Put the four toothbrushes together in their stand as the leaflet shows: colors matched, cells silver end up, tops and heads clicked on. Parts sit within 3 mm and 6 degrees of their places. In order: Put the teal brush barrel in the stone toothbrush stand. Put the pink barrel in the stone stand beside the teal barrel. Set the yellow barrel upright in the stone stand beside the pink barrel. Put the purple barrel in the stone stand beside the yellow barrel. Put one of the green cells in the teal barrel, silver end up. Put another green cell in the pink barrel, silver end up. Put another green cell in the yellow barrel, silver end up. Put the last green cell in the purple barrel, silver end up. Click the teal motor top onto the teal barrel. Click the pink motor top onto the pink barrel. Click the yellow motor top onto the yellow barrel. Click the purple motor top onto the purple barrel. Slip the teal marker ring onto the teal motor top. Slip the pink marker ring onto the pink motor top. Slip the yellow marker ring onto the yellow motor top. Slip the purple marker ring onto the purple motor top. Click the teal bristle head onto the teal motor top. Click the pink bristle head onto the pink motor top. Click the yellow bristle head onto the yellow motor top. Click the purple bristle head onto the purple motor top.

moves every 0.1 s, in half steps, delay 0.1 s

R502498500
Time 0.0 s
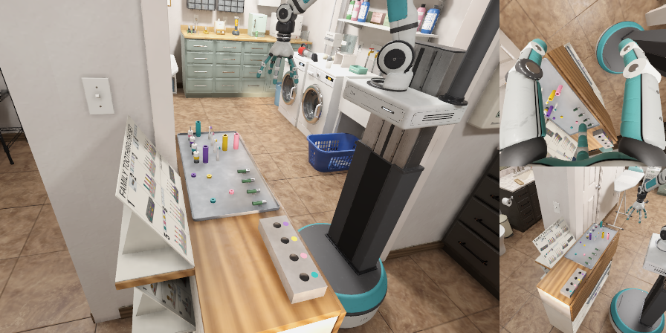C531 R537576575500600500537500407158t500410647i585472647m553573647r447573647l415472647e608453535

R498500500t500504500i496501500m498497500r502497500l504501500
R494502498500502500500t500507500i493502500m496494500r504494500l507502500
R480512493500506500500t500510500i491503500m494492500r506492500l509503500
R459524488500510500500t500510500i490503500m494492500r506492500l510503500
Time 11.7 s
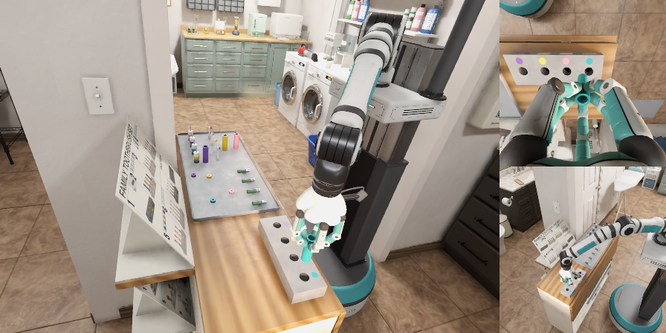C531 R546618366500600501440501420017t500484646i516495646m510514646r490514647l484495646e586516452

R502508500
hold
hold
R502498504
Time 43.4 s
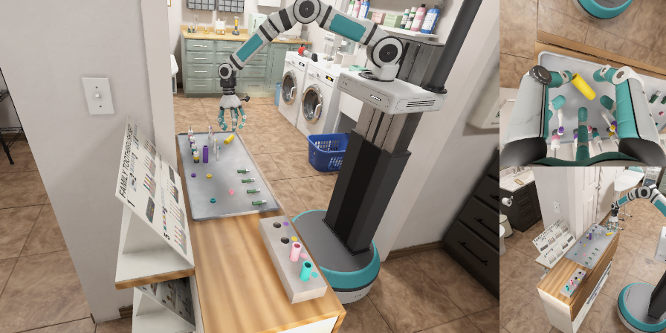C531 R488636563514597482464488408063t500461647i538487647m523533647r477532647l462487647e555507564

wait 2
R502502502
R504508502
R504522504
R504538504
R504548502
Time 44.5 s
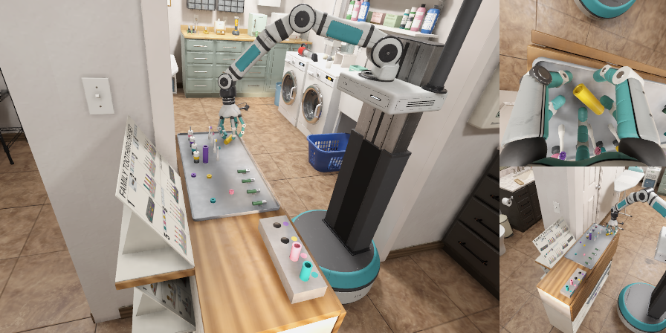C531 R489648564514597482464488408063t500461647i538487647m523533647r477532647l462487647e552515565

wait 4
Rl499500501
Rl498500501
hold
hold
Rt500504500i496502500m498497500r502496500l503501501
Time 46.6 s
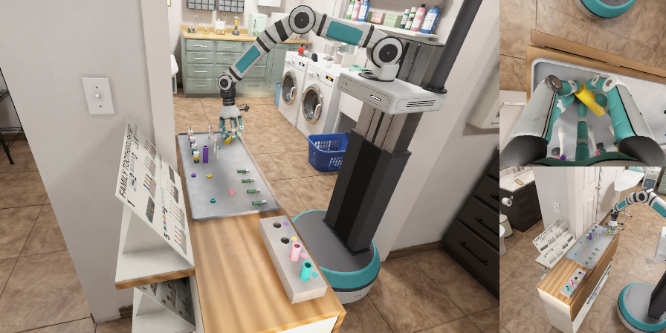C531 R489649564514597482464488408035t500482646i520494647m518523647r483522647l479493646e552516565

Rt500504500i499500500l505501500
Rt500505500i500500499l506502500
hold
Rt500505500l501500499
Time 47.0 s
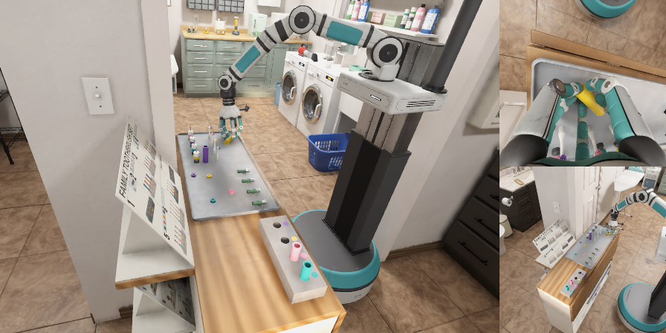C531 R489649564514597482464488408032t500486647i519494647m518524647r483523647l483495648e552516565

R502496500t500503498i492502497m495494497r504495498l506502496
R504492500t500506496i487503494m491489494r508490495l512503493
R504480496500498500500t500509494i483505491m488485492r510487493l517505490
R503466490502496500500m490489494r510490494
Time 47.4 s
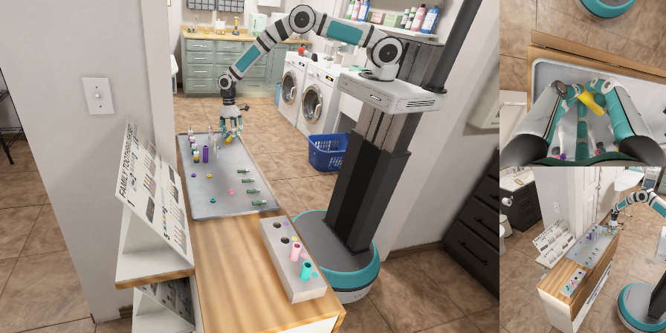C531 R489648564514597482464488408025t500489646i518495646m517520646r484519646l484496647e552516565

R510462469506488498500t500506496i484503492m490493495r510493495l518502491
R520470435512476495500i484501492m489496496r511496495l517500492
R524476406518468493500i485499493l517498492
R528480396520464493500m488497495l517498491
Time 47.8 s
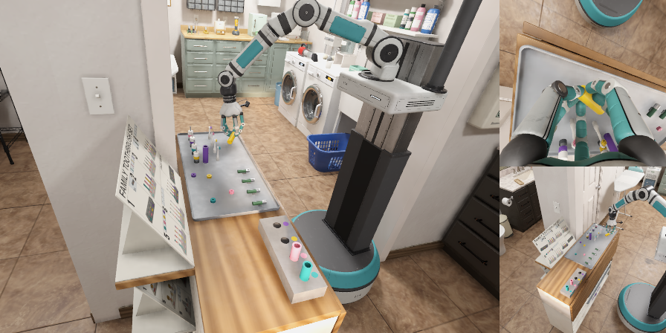C531 R492641554518598490476495403021t500490644i517497646m517516645r484516645l484498646e553509559

R530484396522460495500i484498492m487498495r512497495l517498491
R530486396526458496500l517497491
R530486396528456498500i484498492m487499496r513498495l518497491
R530486398528454500500m486499496
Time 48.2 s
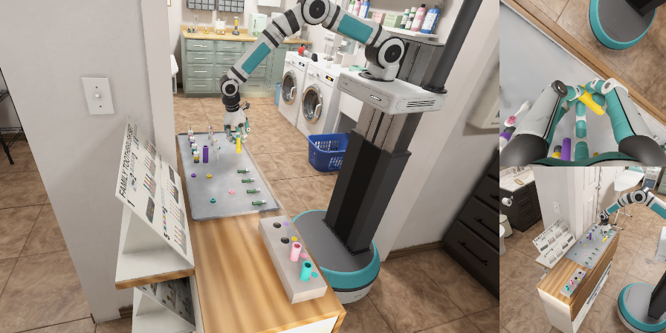C531 R499638531521597515507514401021t500490644i517497646m517516645r484516645l484497646e556505539

R530486400528452502500i483497492m486500496l518496491
R530486402530452506500m485500496r514499496
R530488404529454510500
R530488406529454512500i483496492l519495491
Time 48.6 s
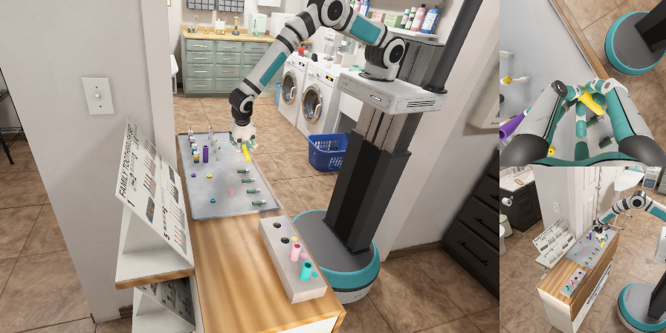C531 R505635510506591542540536416021t500490644i517496646m517516645r484516645l484496646e563504518

R531488410527454514500r515500495l519495490
R531490410525454517500
R531490412525452519500
R531488412523452521500
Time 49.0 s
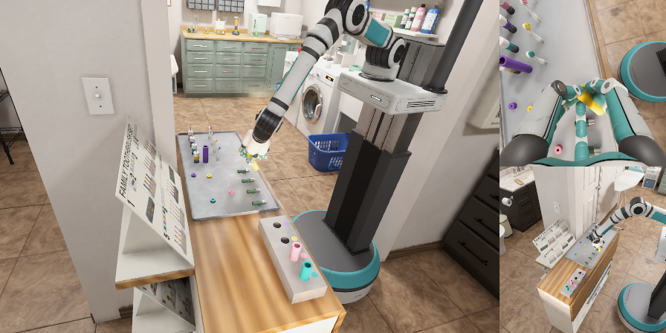C531 R512632487474578557562559448021t500490645i517496646m517516645r484516645l484496646e576506496

R531488412521454523500
R531490410520454525500
R531490408516452525500
R533488408512452525500
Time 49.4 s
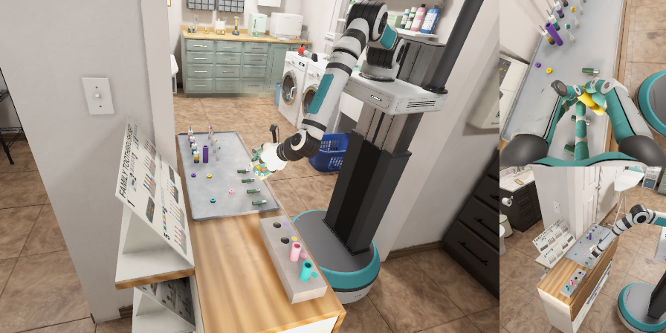C531 R517630469445563554563574477021t500490645i517496646m517516645r484516645l484496646e586508486

R533488408510452527500
R530488406508454528500
R530488406504456526500t500505497i482496491l519495490
R530488406499456524500
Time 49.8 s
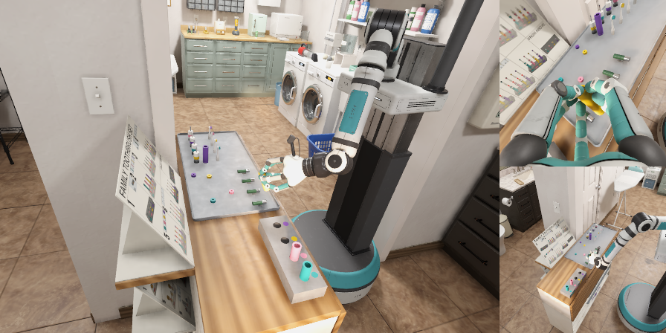C531 R523627447418546533550587503021t500490645i517496646m517516645r484516645l484496646e598512477

R530486406497458522500
R531486408495462522500
R529486408491464521500
R528488406489464519500
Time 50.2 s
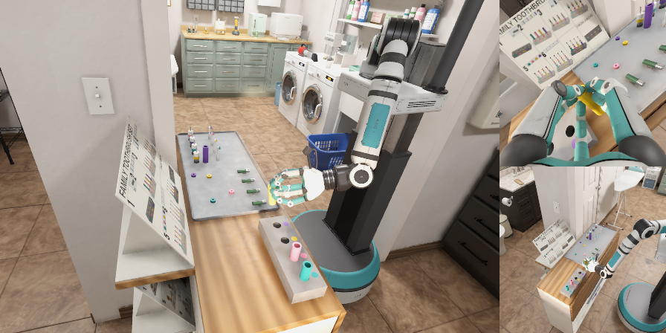C531 R531624422405530501530595513021t500489645i517495646m517516645r484516645l484496646e608518471

R528488406487468519500
R526486406483470517500
R525494414485474515500
R518512435489482511500
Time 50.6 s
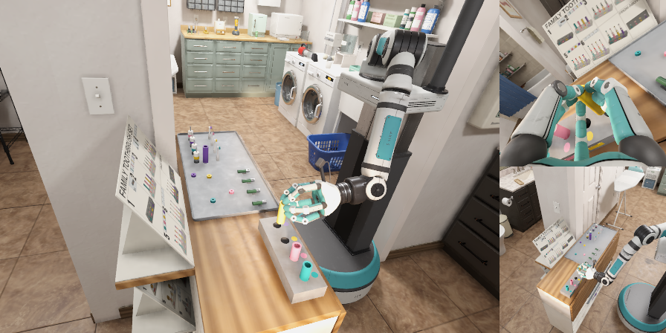C531 R537622402404518479517598508021t500489645i517495646m517516645r484516645l484496646e612523469

R512522459490488507500
R505518484
R500510500
R500502504500498500500
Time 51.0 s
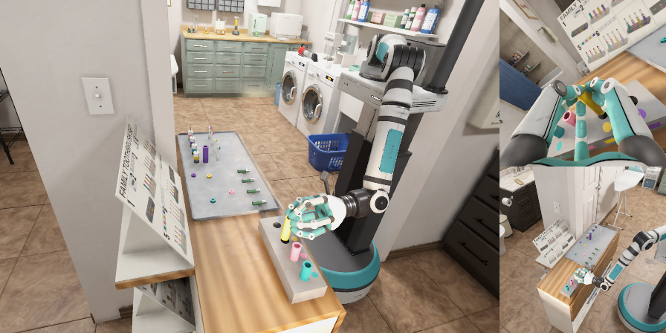C531 R539626394405513472512599504021t500489645i517495646m517516645r484516645l484496646e614533467

hold
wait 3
R500498504
R498496506
hold
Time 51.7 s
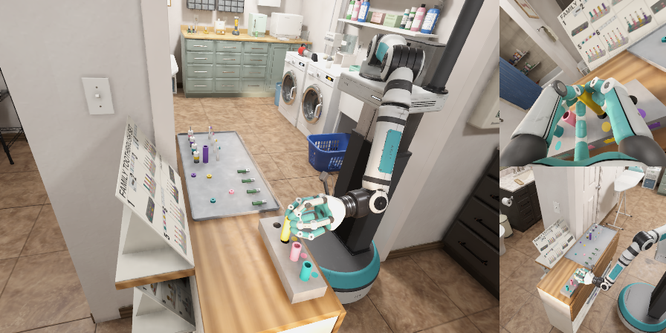C531 R539626394405513471512599505021t500489645i517495646m517516645r484516645l484496646e614533467

hold
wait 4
R502500502498500500500
R504504502494500500500
R504506500492500500500
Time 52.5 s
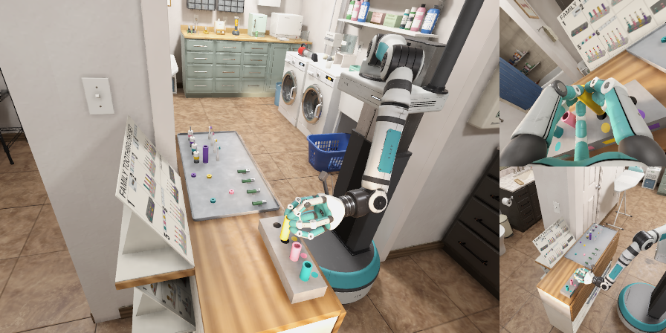C531 R539627394405513471512599503021t500489645i517495646m517516645r484516645l484496646e614534467

R504508500
R502508500
R500508504
R500508504
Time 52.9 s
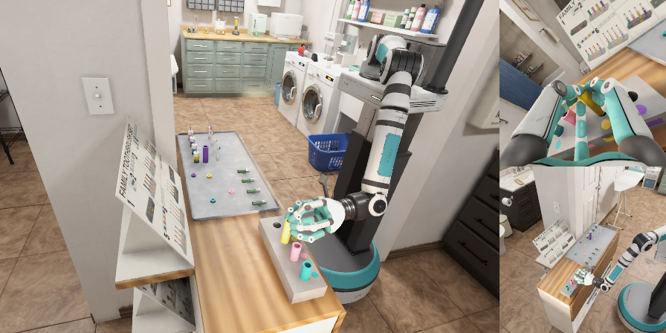C531 R539629394405511470512599500021t500489645i517495646m517516645r484515645l484495646e614536467

R500512504
R500516504
R500496502i482499490m485502496r514502496l519498489
hold
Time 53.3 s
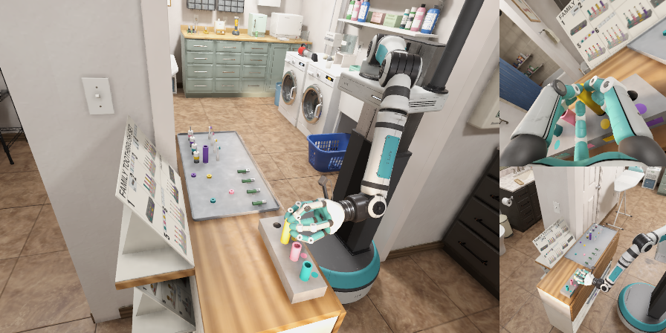C531 R539629394405511470511599500022t500487646i517492646m517514645r484514644l484493647e614538467

R500496502500500500500
hold
hold
hold
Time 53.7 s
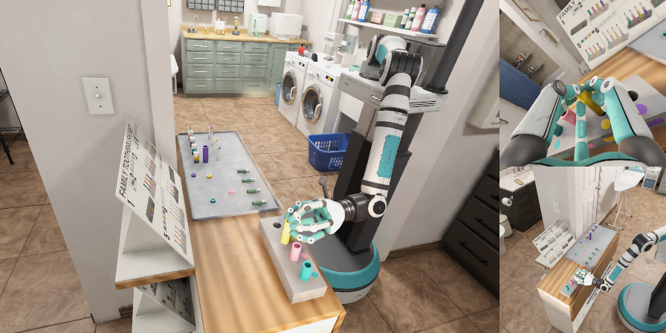C531 R539629394405511470511599500022t500488645i517493646m517516645r484516645l484494646e614537467

R500494504
R500490504
R500486504i482499491l519498490
R502486504
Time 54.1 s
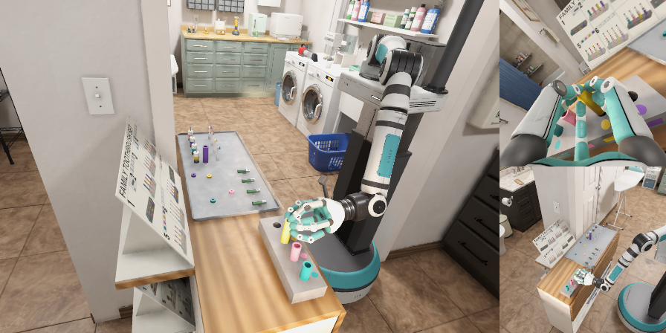C531 R539628394405511470512599500022t500488645i517494646m517516645r484516645l484494646e614536467

hold
hold
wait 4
R500498502
R500504502500502500500
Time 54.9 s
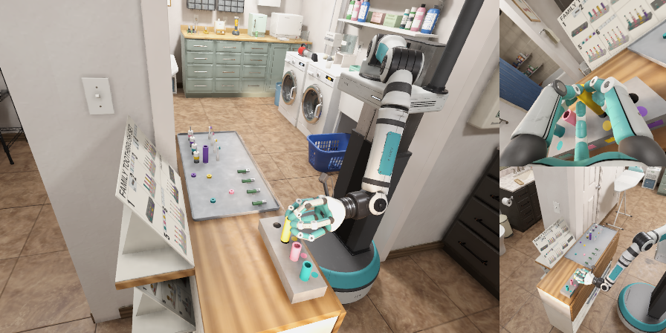C531 R539627394405511470512599500023t500488645i517494646m517516645r484516645l484494646e614535467

R500508502
R502508502502500500500
R502508502
R500508504
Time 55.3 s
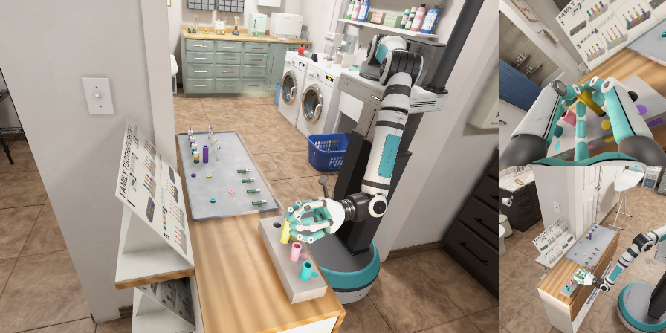C531 R539629394405511471512599501022t500488645i517494646m517516645r484516645l484494646e614537467

R500512504
R500496502
hold
hold
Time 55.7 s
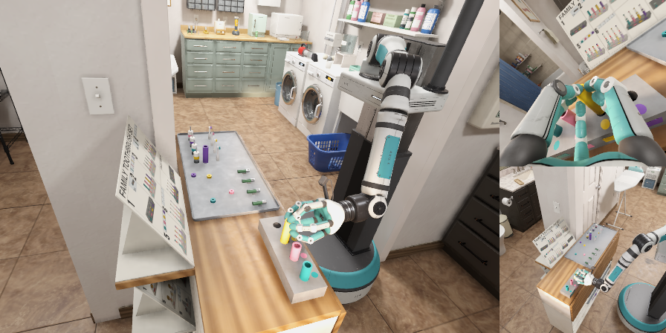C531 R539629394405511471511599501022t500488645i517493646m517516645r484516645l484494646e614537467

hold
hold
hold
R502494504
R502492504
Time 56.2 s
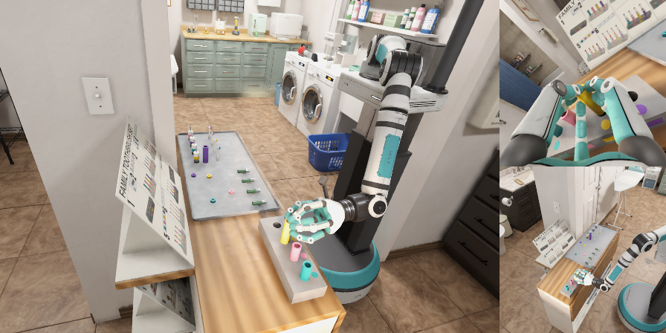C531 R539629394405512471512599501022t500488645i517494646m517516645r484516645l484494646e614537467

R500490502
R500490502
R500492504
hold
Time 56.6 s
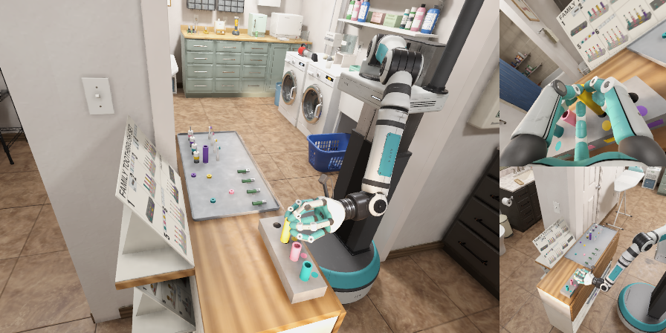C531 R539627394405512471512599501023t500488645i517494646m517516645r484516645l484494646e614535467

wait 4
Rt500507496r514500496
hold
hold
R502496502
R502496502502500498500
R504496504506498494500
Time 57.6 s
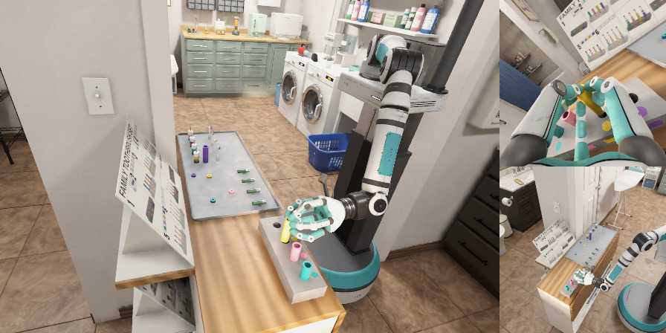C531 R539627394405512471512599501023t500488645i517494646m517516645r484516645l484494646e614535467

R504496504508498494500
R502494504506500496500
hold
R502496502500500498500
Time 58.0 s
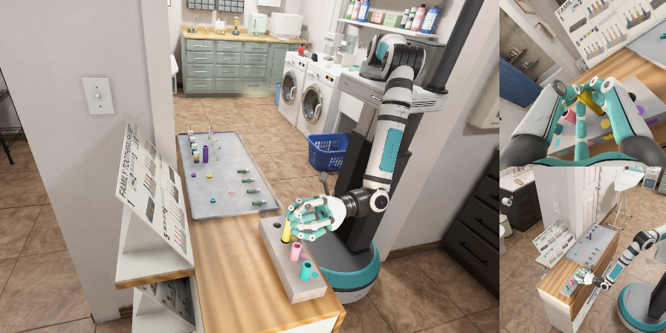C531 R540627394406517471516599506023t500488645i517494646m517516645r484516645l484494646e614532467

hold
hold
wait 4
R500498504
R500500504502500502500
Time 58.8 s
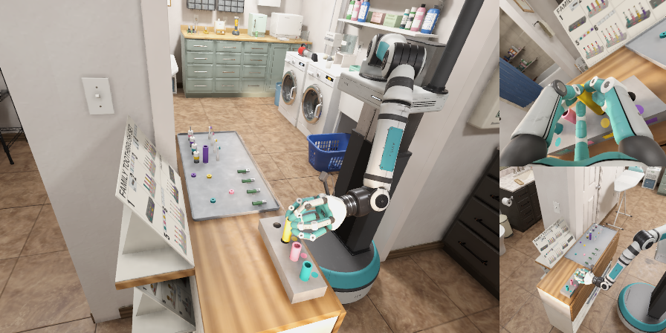C531 R540627394406518471517598506023t500488645i517494646m517516645r484516645l484494646e614531467

R500504504
R502506502
R502508502
R502510504
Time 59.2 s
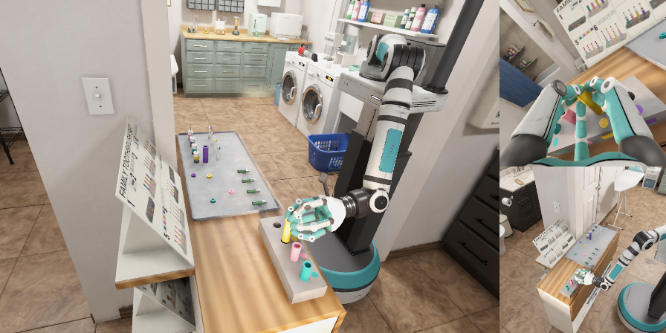C531 R540628394406517471516598507023t500488645i517494646m517516645r484516645l484494646e614533467

R500510504
R502510504
R502508504
R502508504
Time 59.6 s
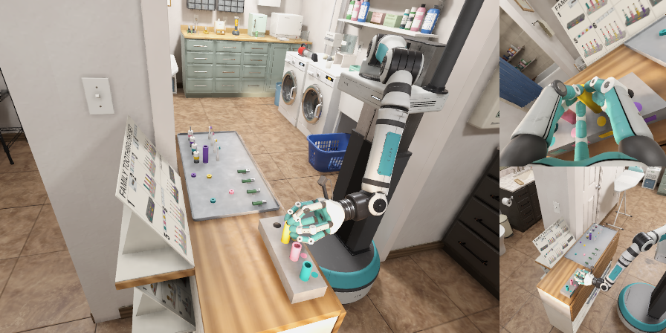C531 R540631394406517471516599507022t500489645i517494646m516517645r483516645l484494646e614535467

R502508504
hold
hold
R502498504i483500492m488498496r513498496l518500491
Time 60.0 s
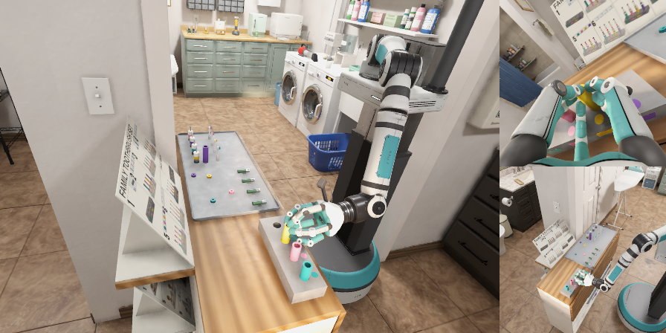C531 R540633394406517471515599507022t500489645i517494646m516517645r483516645l484494646e614537467

Rt500503498i492499496m495499498r505499498l509499496
Rt500499500i500499500m500501500r500501500l500499500
Rl500499500
Rt500499500i501499500m501501500r499501500l500499500
Rm501501500r499502500l500499500
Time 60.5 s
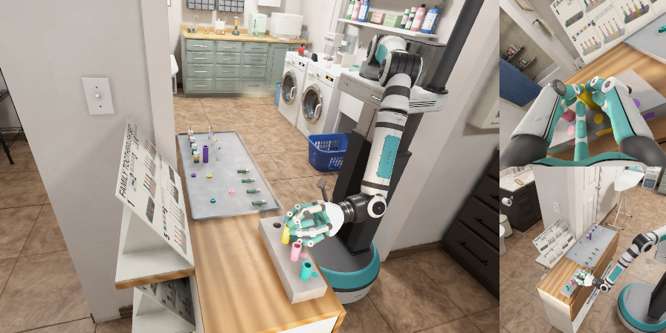C531 R540633394406517471516598507025t500487646i519494646m517517645r483517645l482494647e614537467

Rt500499499i501499499m501502500r499502500l499499499
Rt500494499i505498499m503505500r497505500l494498499
Rt500484500i510496500m504509501r496509501l489496499
Rt500482501i512496501m506512501r494512501l487496500
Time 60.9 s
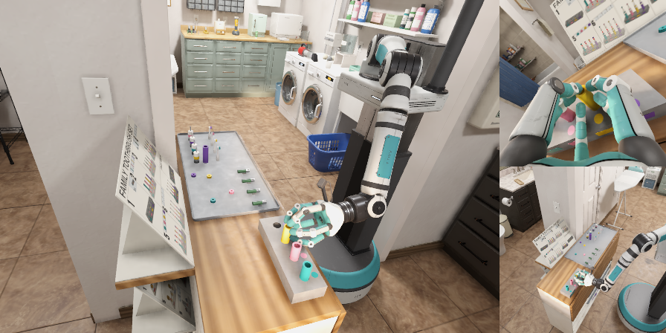C531 R540633394406517471516598507035t500480645i523493645m519521645r480521645l478493646e614537467

Rt500486501i510497501m505511501r495512501
Rt500493501m503507501r497508501
Rm500503501r497508502
R504500502i501500500r497508501
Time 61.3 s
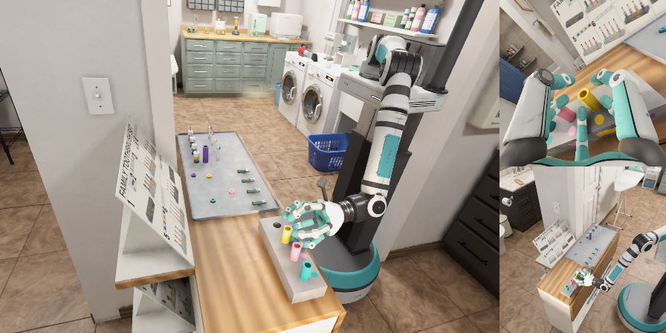C531 R540633394406517471516599507056t500467646i532490646m524531646r477528646l469490646e614537467

R508498504r497508501
R521492509r497508501
R539482514r498508501
R543468513m499499499
